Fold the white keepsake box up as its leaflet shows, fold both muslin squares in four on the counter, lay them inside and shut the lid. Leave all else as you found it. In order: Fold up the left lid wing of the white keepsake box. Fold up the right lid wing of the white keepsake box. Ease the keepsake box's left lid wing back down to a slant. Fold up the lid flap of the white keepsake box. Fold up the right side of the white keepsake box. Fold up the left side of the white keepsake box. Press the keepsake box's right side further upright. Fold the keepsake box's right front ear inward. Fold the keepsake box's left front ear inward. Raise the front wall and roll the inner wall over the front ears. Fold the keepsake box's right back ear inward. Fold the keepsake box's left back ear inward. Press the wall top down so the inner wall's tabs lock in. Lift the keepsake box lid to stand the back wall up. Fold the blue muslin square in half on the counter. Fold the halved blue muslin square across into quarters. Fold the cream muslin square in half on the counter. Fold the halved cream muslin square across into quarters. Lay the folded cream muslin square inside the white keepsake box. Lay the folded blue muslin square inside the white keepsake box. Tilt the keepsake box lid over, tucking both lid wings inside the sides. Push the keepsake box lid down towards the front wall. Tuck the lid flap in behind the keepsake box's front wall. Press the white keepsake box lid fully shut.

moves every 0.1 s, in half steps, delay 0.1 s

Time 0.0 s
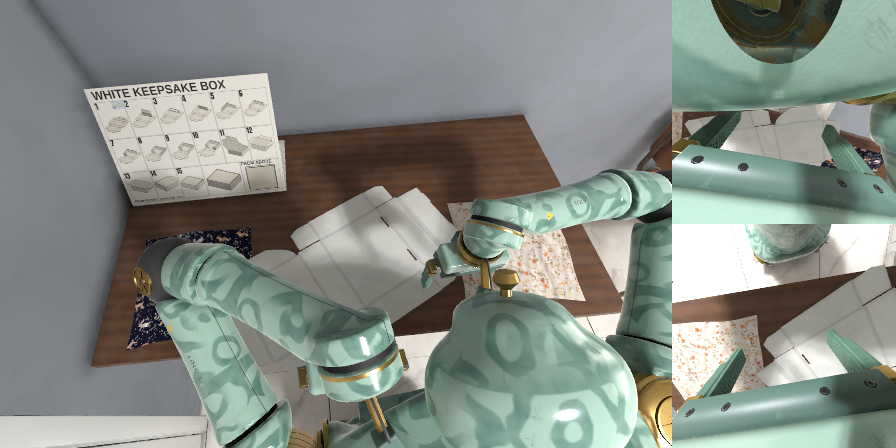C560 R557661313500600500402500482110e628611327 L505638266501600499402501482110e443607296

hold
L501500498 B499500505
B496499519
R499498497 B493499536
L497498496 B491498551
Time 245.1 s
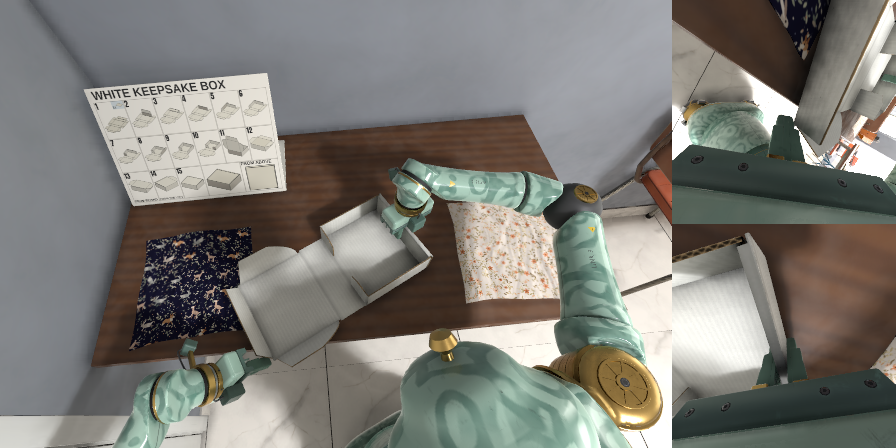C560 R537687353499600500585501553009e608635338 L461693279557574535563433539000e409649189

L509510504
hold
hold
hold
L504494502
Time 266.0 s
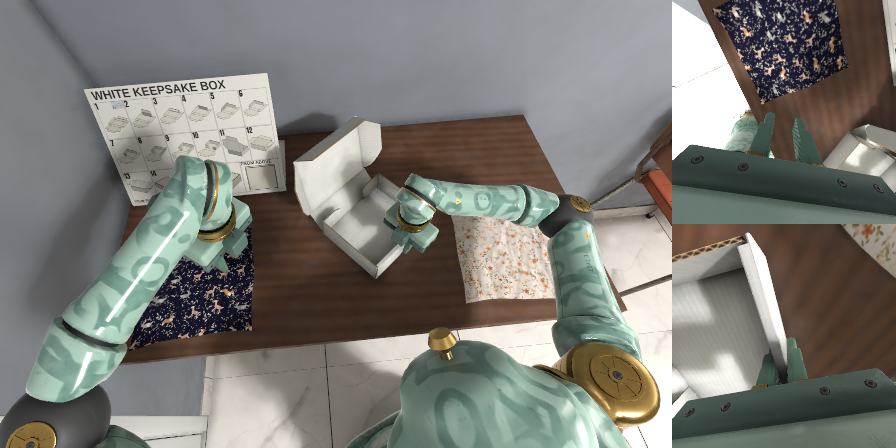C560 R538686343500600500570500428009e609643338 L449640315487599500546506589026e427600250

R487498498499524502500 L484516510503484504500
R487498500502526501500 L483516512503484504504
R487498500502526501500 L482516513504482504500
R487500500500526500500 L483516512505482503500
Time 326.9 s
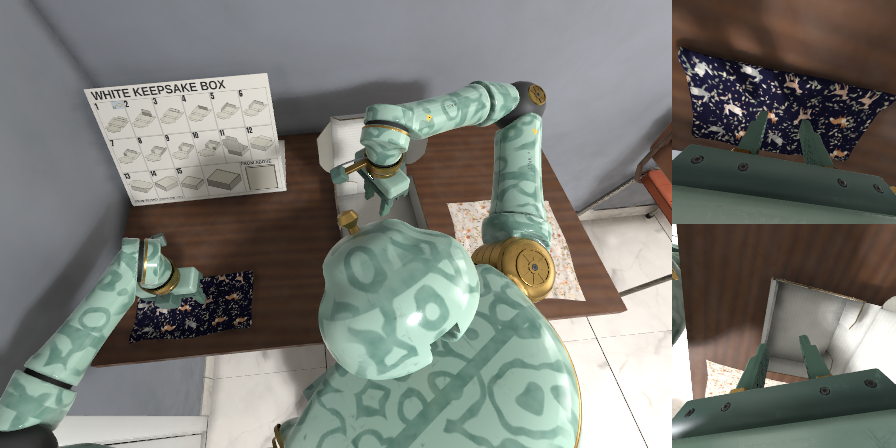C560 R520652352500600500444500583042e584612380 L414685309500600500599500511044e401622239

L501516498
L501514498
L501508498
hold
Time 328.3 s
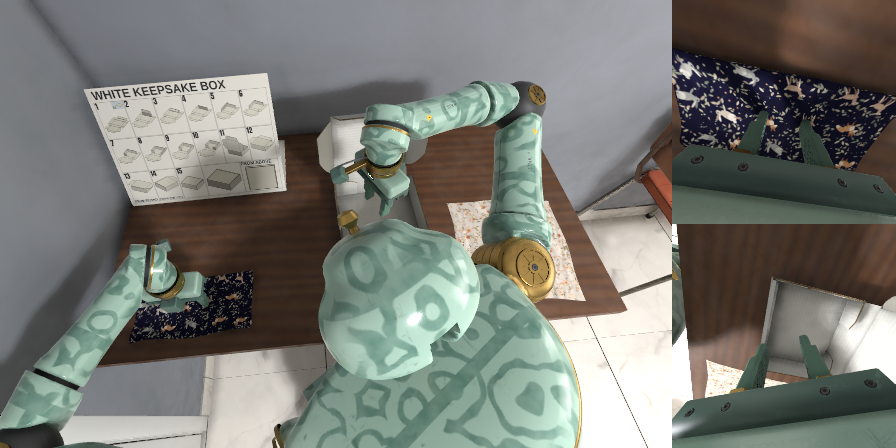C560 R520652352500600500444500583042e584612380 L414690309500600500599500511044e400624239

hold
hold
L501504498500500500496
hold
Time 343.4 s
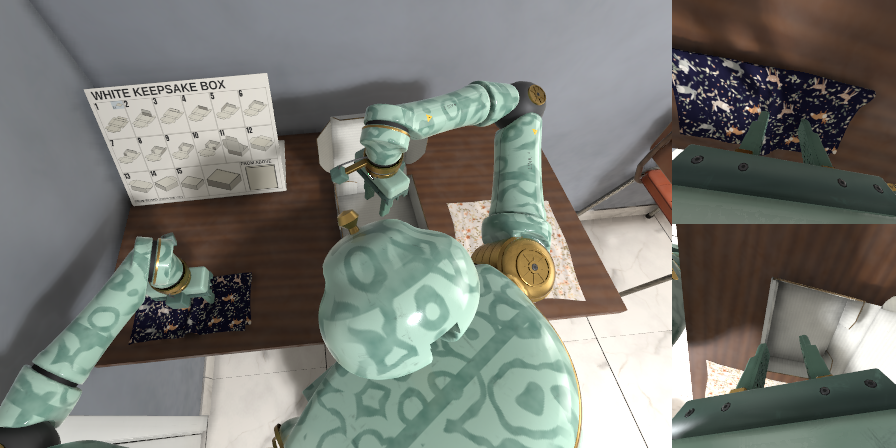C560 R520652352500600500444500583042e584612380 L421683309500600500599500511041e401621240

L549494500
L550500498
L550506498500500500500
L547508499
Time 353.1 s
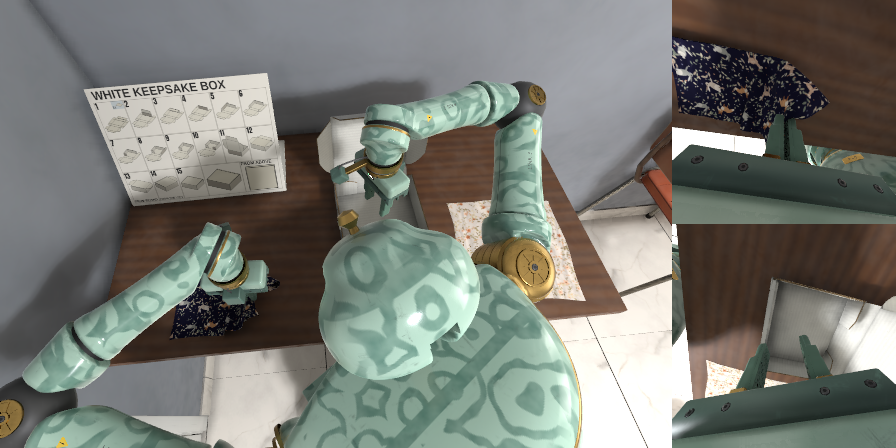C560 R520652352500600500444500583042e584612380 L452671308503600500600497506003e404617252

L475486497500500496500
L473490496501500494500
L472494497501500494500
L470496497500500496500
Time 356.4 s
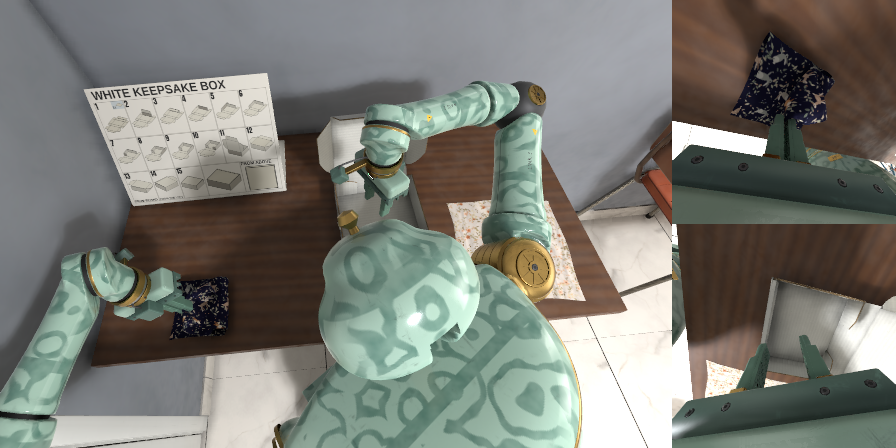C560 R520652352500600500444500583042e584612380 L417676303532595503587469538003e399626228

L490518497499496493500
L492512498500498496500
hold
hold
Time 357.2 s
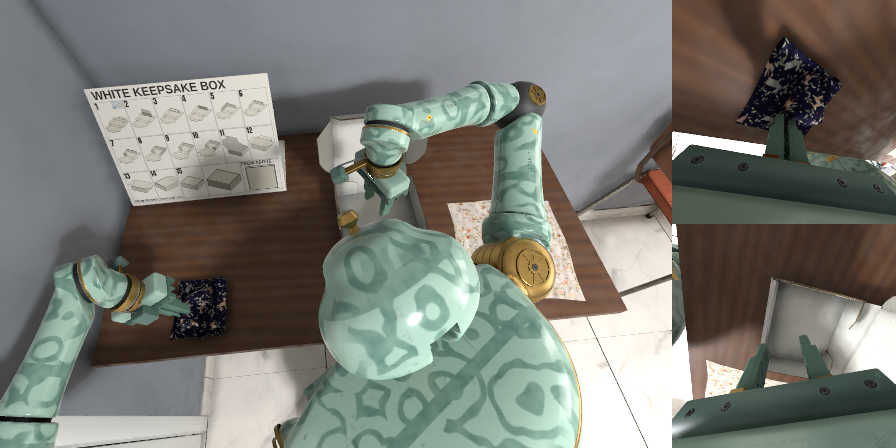C560 R520652352500600500444500583042e584612380 L415681302537593505585464539003e399629227

L498504499503506504500
L500504500503506504500
L500506500504506502500
L500504500502508501500
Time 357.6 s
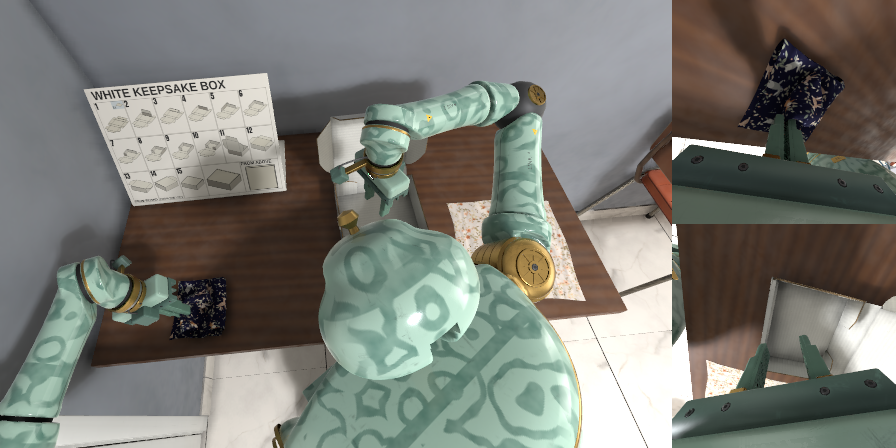C560 R520652352500600500444500583042e584612380 L414682302535594504587466535003e399629227

L498504499501508503519
L498500499501504503500
L498496499502500501540
L498490499
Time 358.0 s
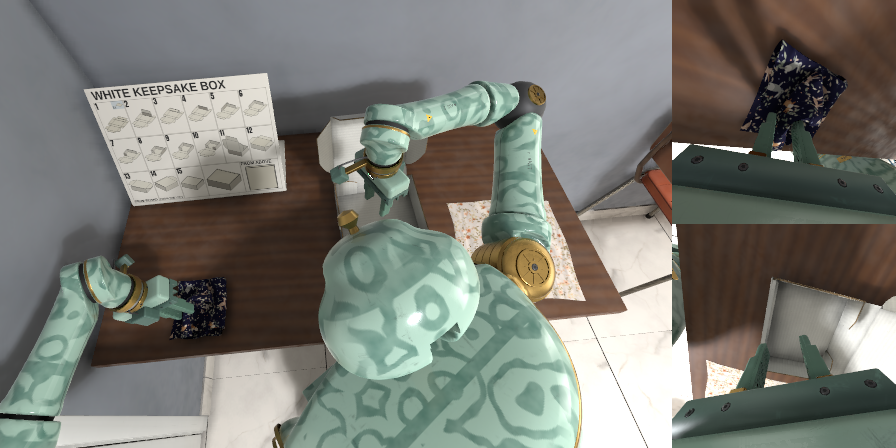C560 R520652352500600500444500583042e584612380 L414683302534594504589467531037e399629228

L496484498501500503516
L494476499499504511500
L492468498498508521510
L496464500499510529500
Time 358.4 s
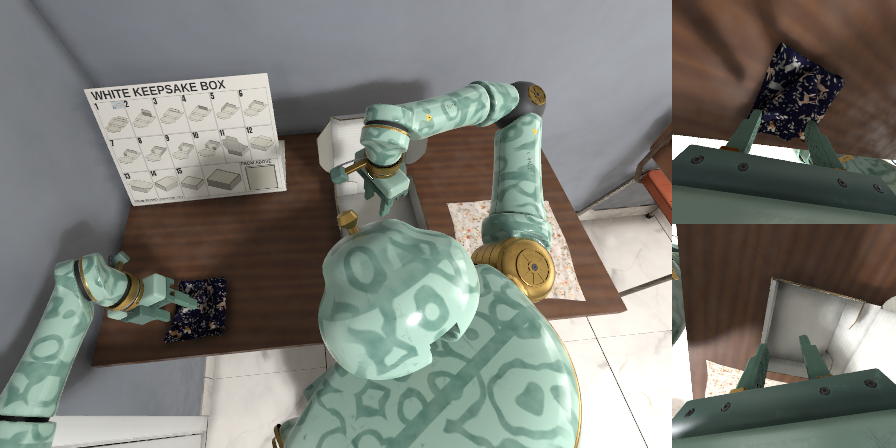C560 R520652352500600500444500583042e584612380 L412679302529596503591471530070e399628228

L501464503499508529500
L501478503500506518500
L500492500
hold
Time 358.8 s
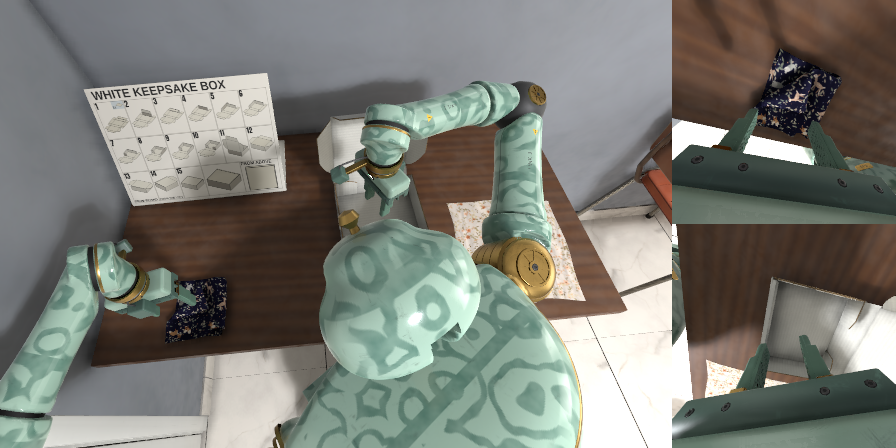C560 R520652352500600500444500583042e584612380 L412673303514599502596486525069e400622229

hold
L503502504498502504503
L503506508498504508504
L503510513498508513500
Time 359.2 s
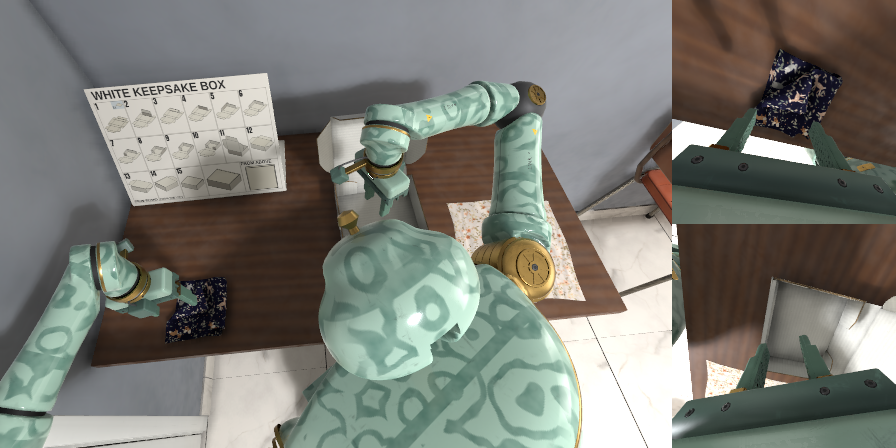C560 R520652352500600500444500583042e584612380 L412674303512599501596488524074e400622230

L504514515498510517503
L503516517499510520500
L503516517499510520500
L503514517499510520500
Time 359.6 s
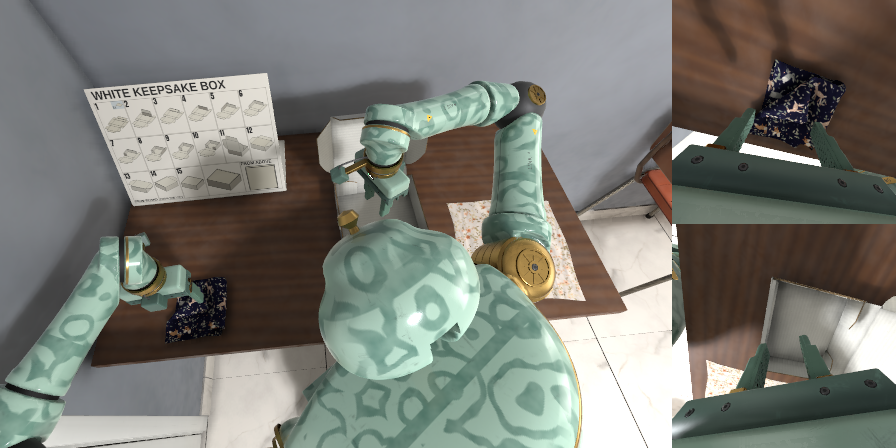C560 R520652352500600500444500583042e584612380 L413677307500600499598500517076e400621235

L504514515498510517503
L505510513499510515500
L502508510499506511500
hold
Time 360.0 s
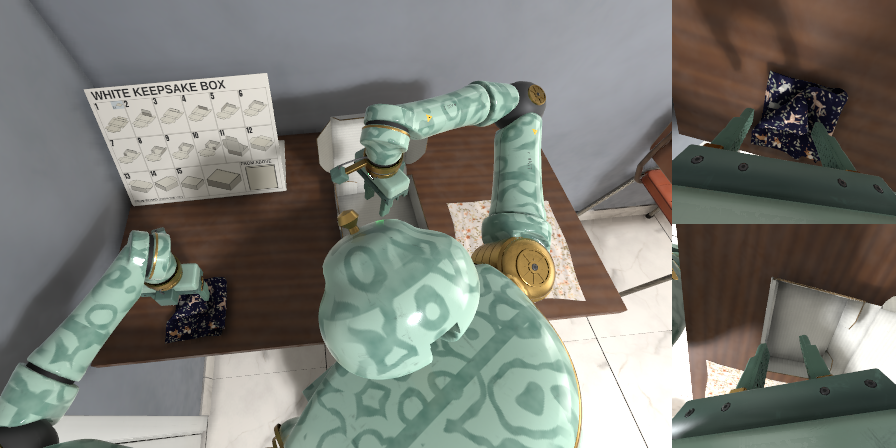C560 R520652352500600500444500583042e584612380 L413680310488599499599512510079e401620240

L500500500501502503500
hold
L503498499500500500500
hold
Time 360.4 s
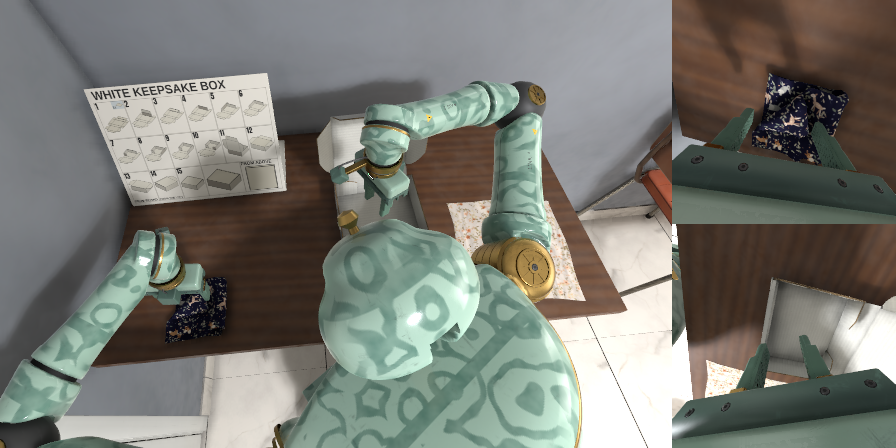C560 R520652352500600500444500583042e584612380 L413680310486599499599514509079e401620241

L500502500
L499506497
L497510496
L497512496
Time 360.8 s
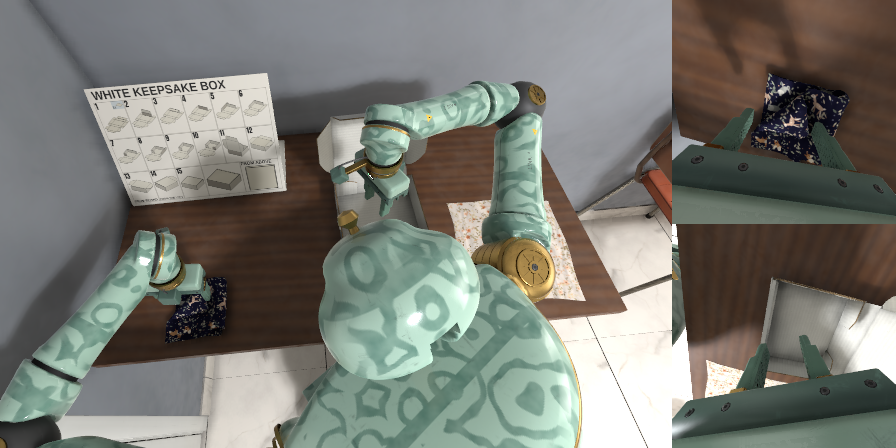C560 R520652352500600500444500583042e584612380 L413681310486599499599514509079e401620241

L499512497
L499512497
L497512496
L495512497
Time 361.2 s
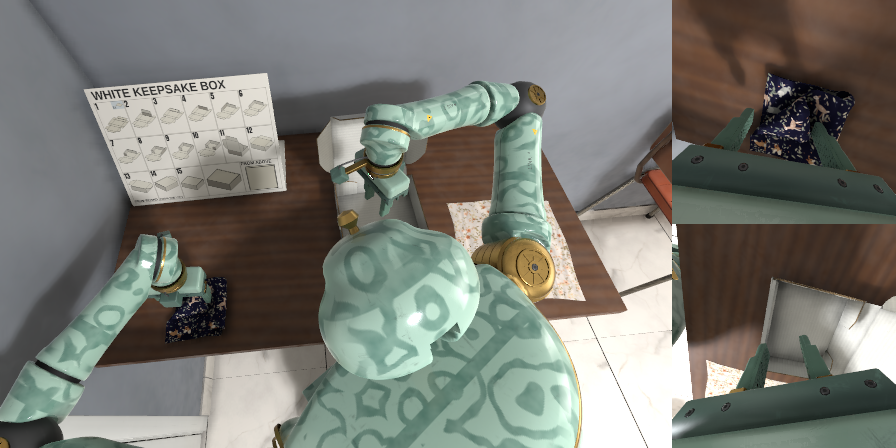C560 R520652352500600500444500583042e584612380 L413684310486599498599514509079e401622241

L492508498
L490502497
L490496497
L490492497
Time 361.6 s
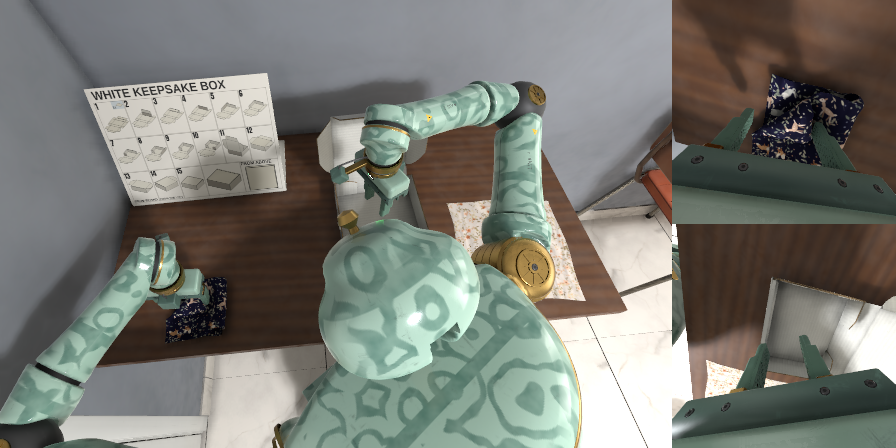C560 R520652352500600500444500583042e584612380 L411686309486599498599514510079e401623240

L490490497
L489488499
L489488499
L491488500
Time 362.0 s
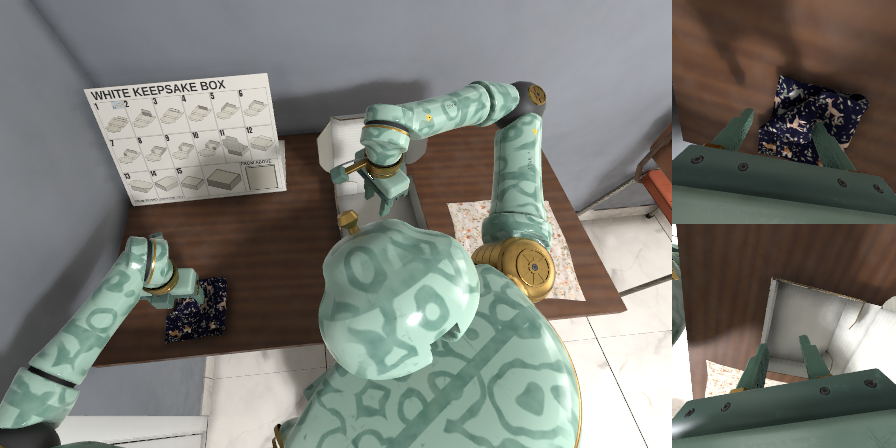C560 R520652352500600500444500583042e584612380 L408684309486599499599514510079e401622239

L492488498
L489488499
L489490499
L489490499
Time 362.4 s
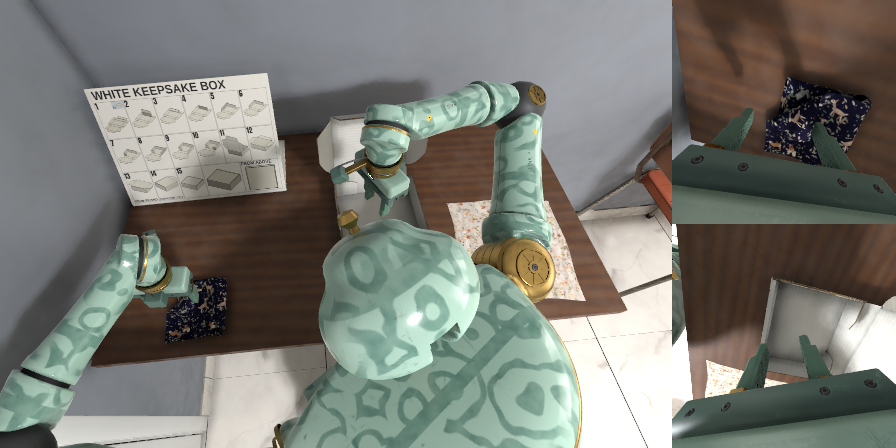C560 R520652352500600500444500583042e584612380 L406681309486599499599514509079e401621239

L489492499
L487492500
L487494500
L487494500
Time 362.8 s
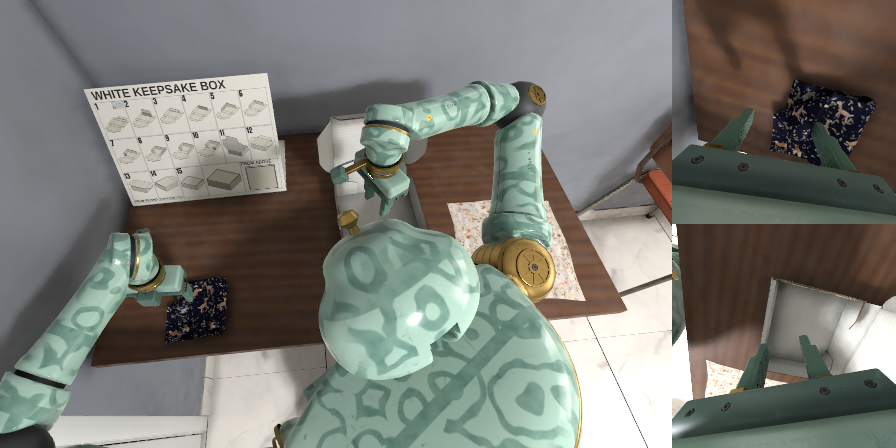C560 R520652352500600500444500583042e584612380 L404680309486599499599514510079e401620238

L487494500
L486496502
L486498502
L488500501
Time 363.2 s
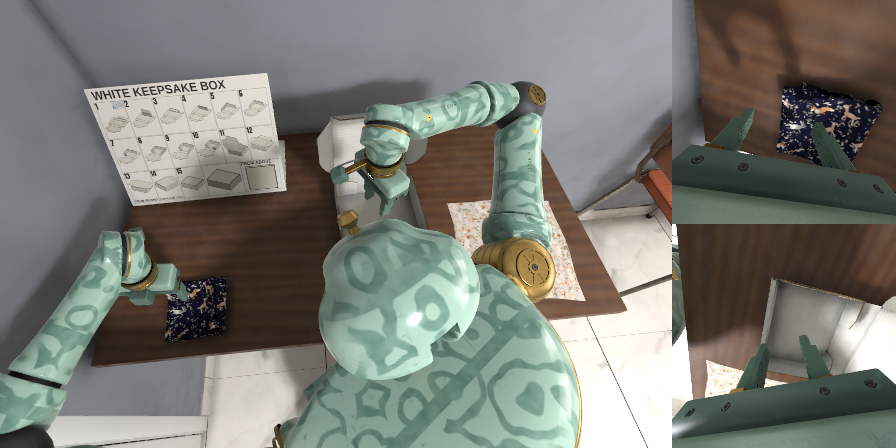C560 R520652352500600500444500583042e584612380 L401679309486599499599514510079e401620238

L488500501
L486500502
L486500502
L486502502
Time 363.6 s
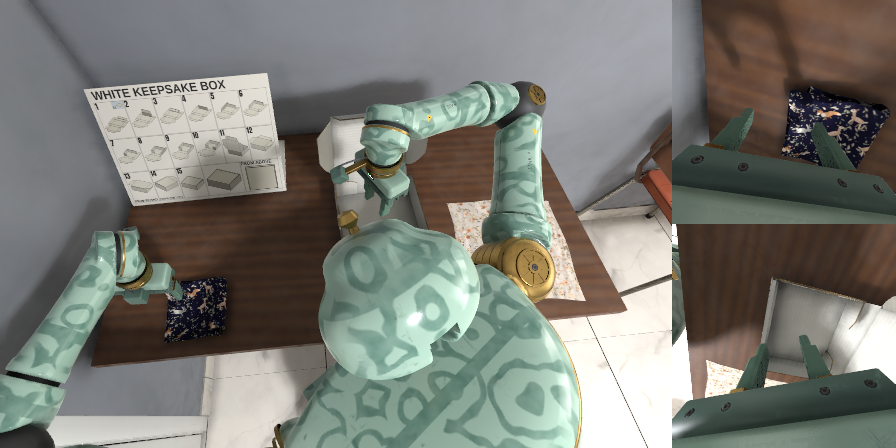C560 R520652352500600500444500583042e584612380 L398679310486599499599514510079e401620238

L487502503
L487504503
L487504503
L488502501
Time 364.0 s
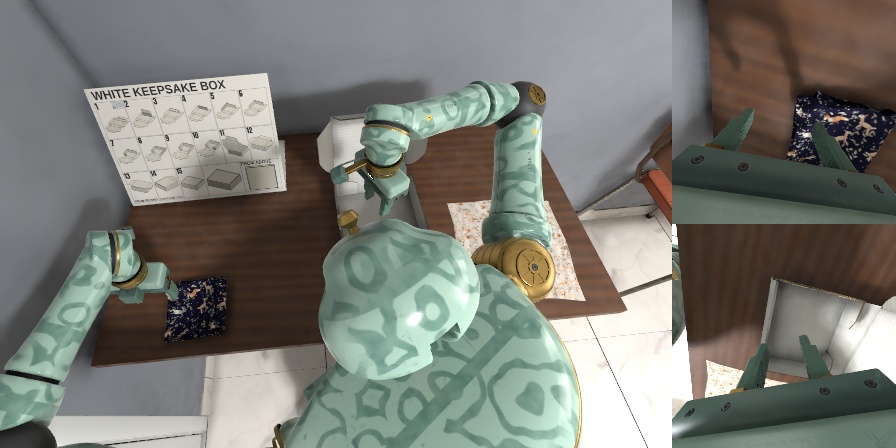C560 R520652352500600500444500583042e584612380 L395680310486599498599514510079e401620239

L490500502
L493500501
hold
hold
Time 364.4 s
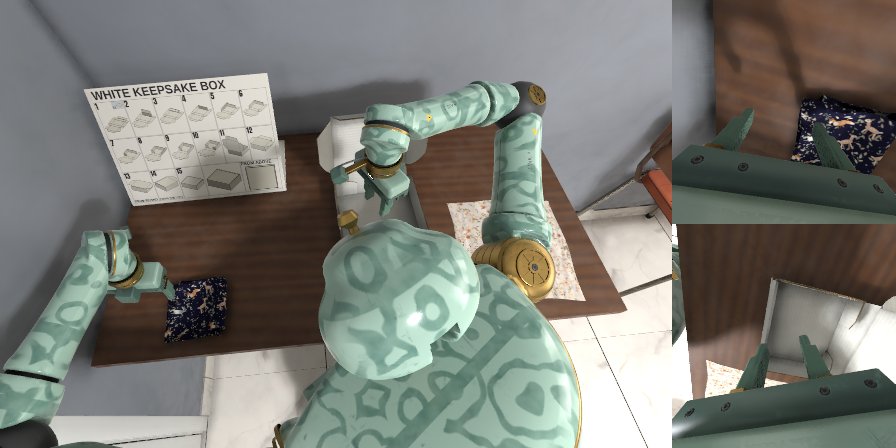C560 R520652352500600500444500583042e584612380 L393681311486599499599514510079e401621239

hold
L503484499
L508468497500496500500
L515456496501490498500
L520454496501486498496e505470498
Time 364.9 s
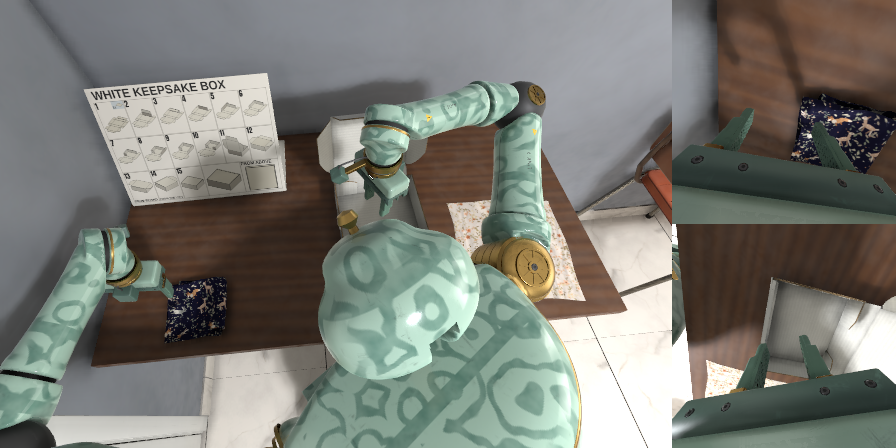C560 R520652352500600500444500583042e584612380 L393678311486599499598514511079e401619239

L524460496502478496500
L529470495502472496500
L531478495503468495497
L531482495503466495494
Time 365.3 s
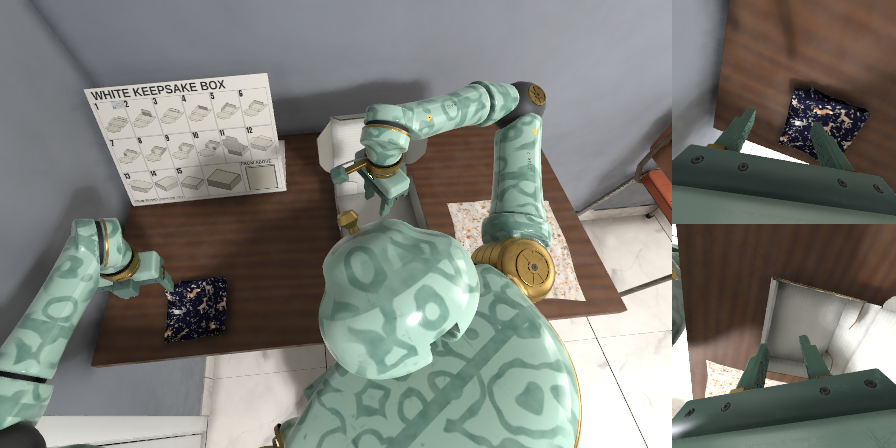C560 R520652352500600500444500583042e584612380 L398670310489599498596511525075e402615239

L533484496503466495500
L534484494503466495500
L533482496503466495500
L531482495503466495495
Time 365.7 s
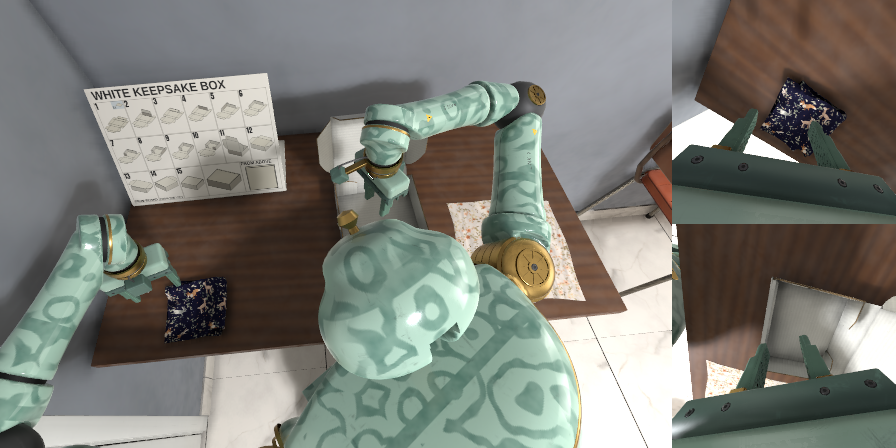C560 R520652352500600500444500583042e584612380 L405666309493600498587507549069e402614238

L533482496503466495500
L531484495502466496497
L531484495502466496500
L531484495503466495497
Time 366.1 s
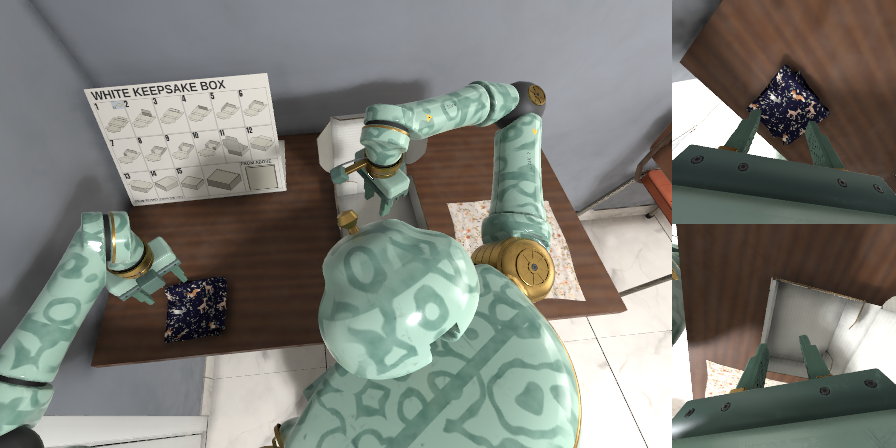C560 R520652352500600500444500583042e584612380 L412663309497600499572503569061e402614238

L532486498504466496500
L530488499502464496500
L530490499501466498500
L527492500500466500496
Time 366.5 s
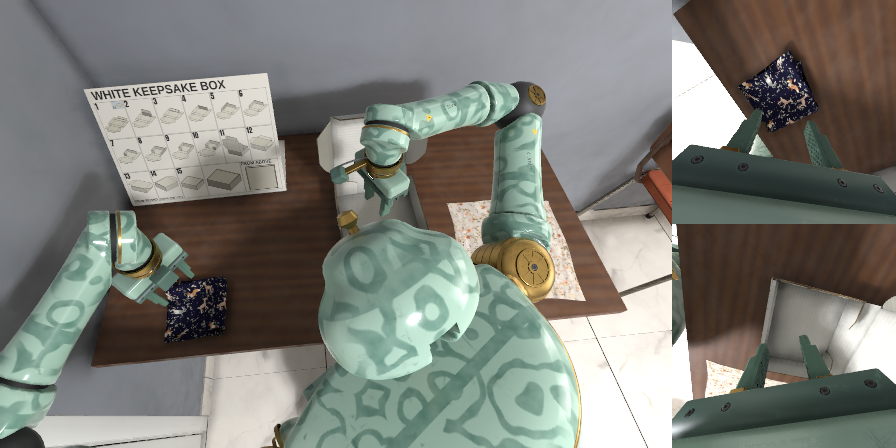C560 R520652352500600500444500583042e584612380 L418660308500600500552500585058e402615238

L526494502500466500500
L526494502500466500500
L527494500500466500500
L527494500500466500496
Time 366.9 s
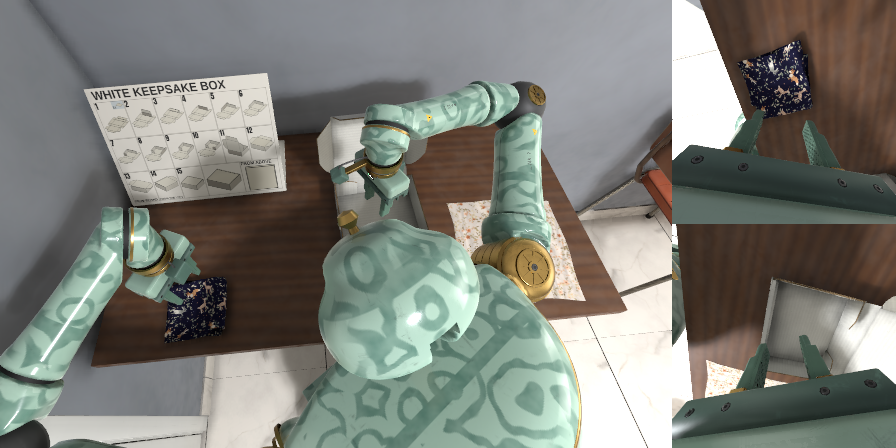C560 R520652352500600500444500583042e584612380 L424659309500600500529500596054e402615240

L526494502500466500500
L526496502500464500500
L526496502500464500500
L527494500500466500497
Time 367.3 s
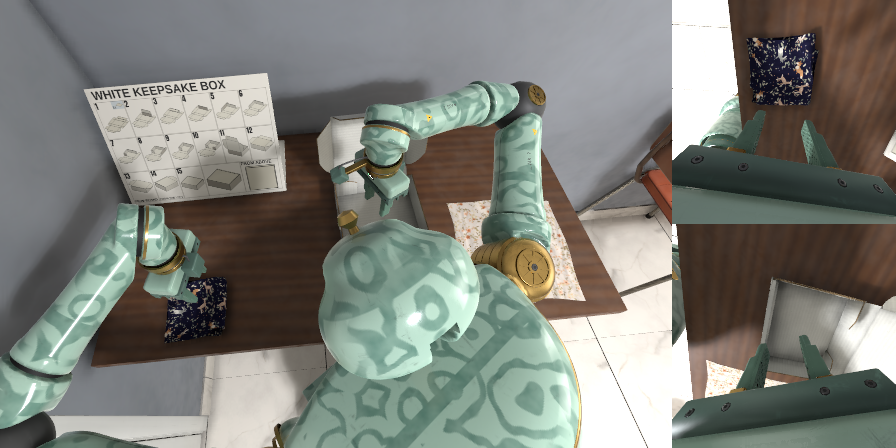C560 R520652352500600500444500583042e584612380 L429658309500600500503500600050e402616243

L529494501500466500500
L526494502501466498500
L526494502501466498500
L526494502500466500496
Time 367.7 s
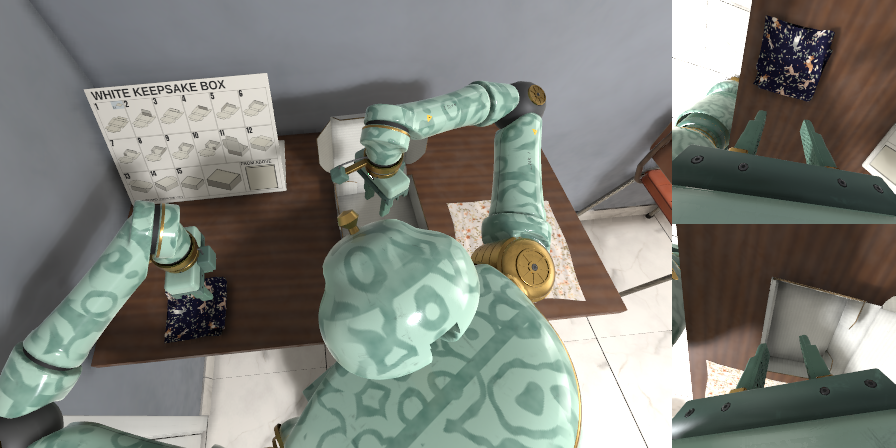C560 R520652352500600500444500583042e584612380 L435657310500600500478500598047e403617246

L526494502500466500500
L526494502500466500500
L527496500500466500500
L527494500500466500497
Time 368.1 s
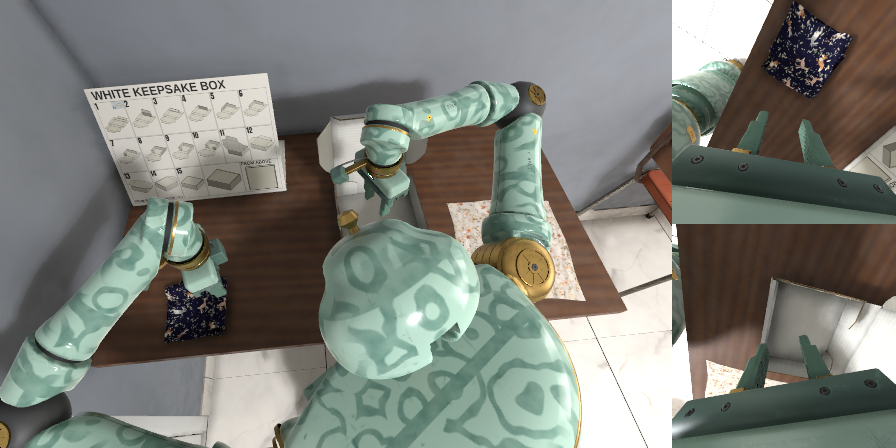C560 R520652352500600500444500583042e584612380 L440656310500600500454500589043e404618250

L522496500500472500500
L515496501500480500500
hold
L503498499
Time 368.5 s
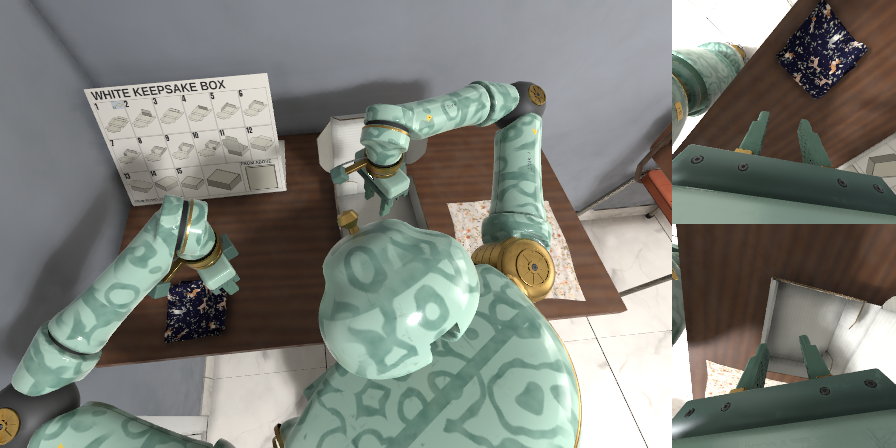C560 R520652352500600500444500583042e584612380 L445655310500600500437500577040e404618253

hold
hold
B499499497
B496494489
B491488476
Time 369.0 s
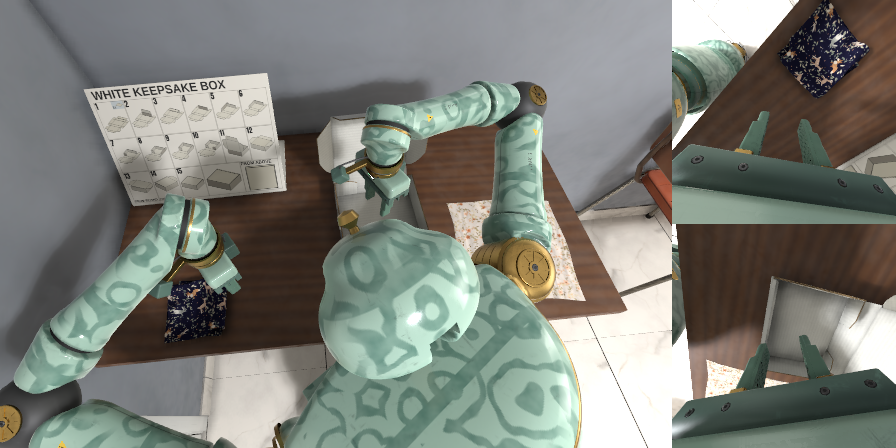C560 R521652352500600500444500583042e585612380 L445655311500600500437500577040e405618254

B485482463
B480476452
B477471442
B474468434
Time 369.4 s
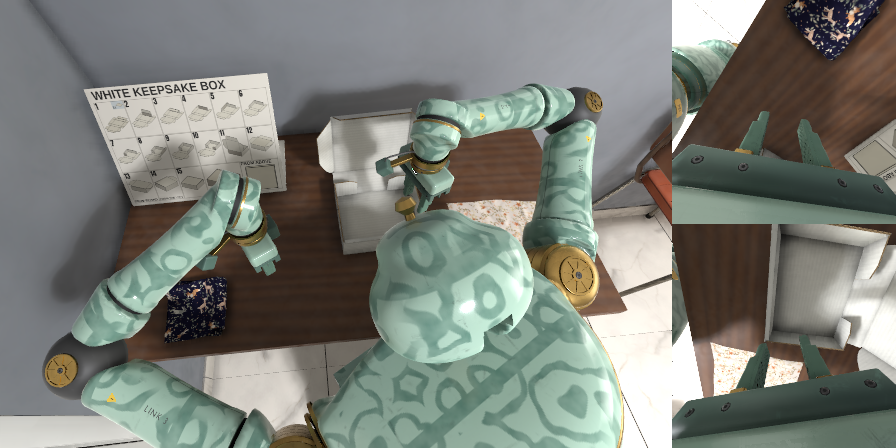C560 R545652355500600500454500589042e608612376 L465655322500600500446500584040e416618268

B470465427
B468463423
B467462421
B468462422
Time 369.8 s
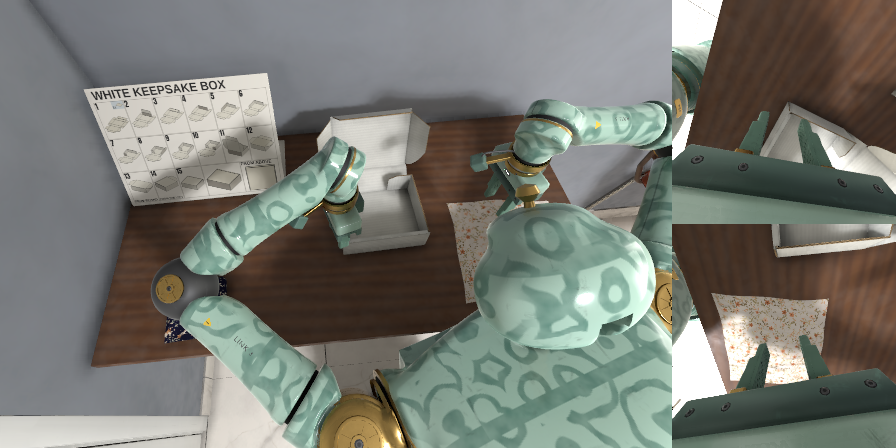C560 R589652351500600500475500597042e653612359 L505655337500600500465500594040e443618293

B469463424
B471465429
B474469437
B479474446
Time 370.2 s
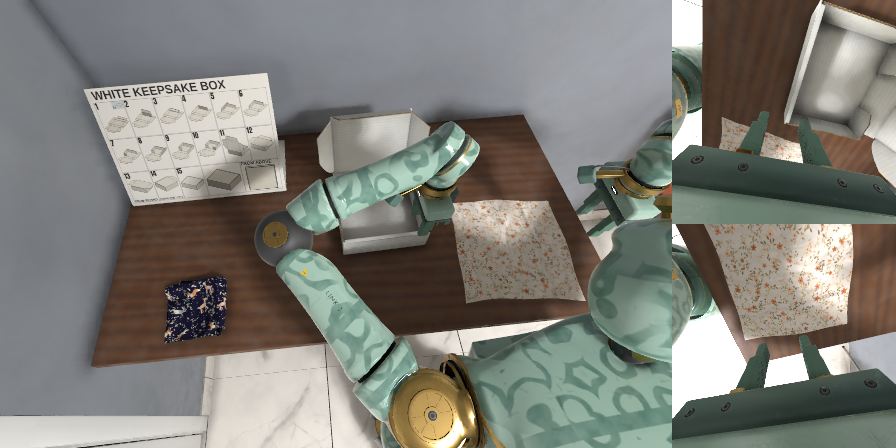C560 R632652338500600500496500600042e697612332 L546655342500600500486500599040e478618314

B483479457
B488484468
B493490481
hold
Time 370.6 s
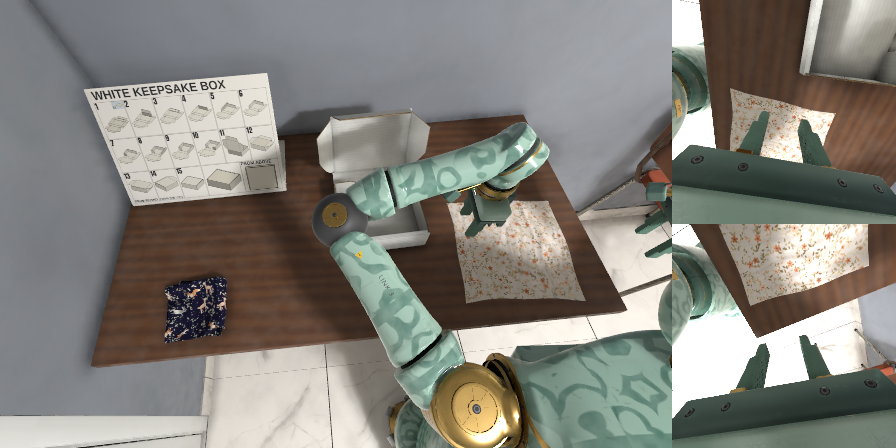C560 R653652328500600500508500600042e720612311 L569655342500600500498500600040e500618322

hold
hold
hold
hold
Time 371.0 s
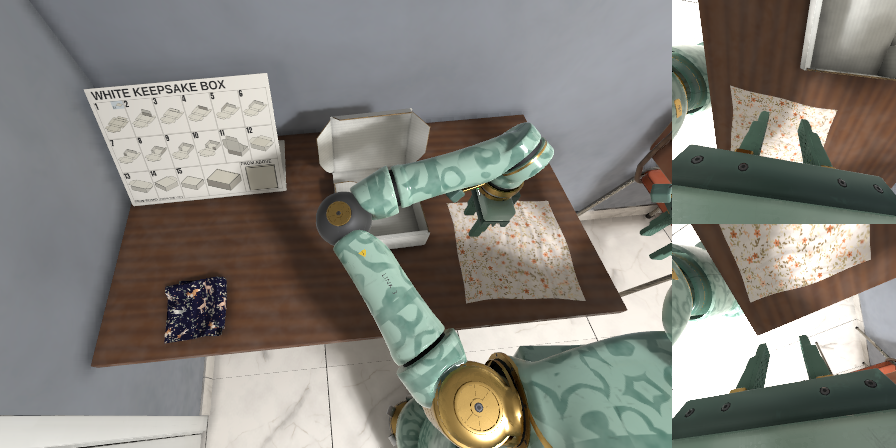C560 R654652327500600500508500600042e722612309 L569655342500600500499500600040e502618323

hold
R493508505 L503508499
R486518511500498500500 L507518499
R478532518500496500500 L513532502
